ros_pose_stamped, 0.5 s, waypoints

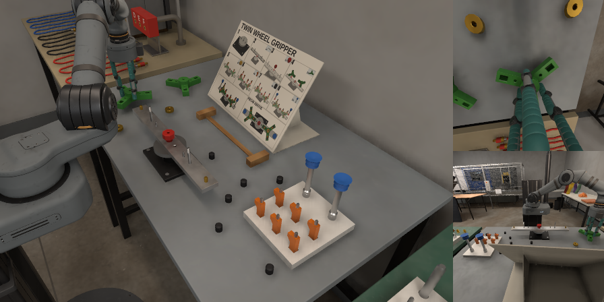R 438 449 897, 0 1 -100, -81 -59 -1, 43. Base. Camera 106 -686 1523, 43 65 -63, 83 -56 0
pose: {position: {x: 0.4376, y: 0.4493, z: 0.8966}, orientation: {x: -0.891, y: 0.454, z: 0.000, w: 0.003}}
gripper: {position: 0.0431}
base: {forward: 0.0000, left: 0.0000, turn_left: 0.000}

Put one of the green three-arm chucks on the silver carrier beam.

pose: {position: {x: 0.4344, y: 0.3851, z: 0.9962}, orientation: {x: -0.886, y: 0.464, z: 0.000, w: 0.003}}
gripper: {position: 0.0303}
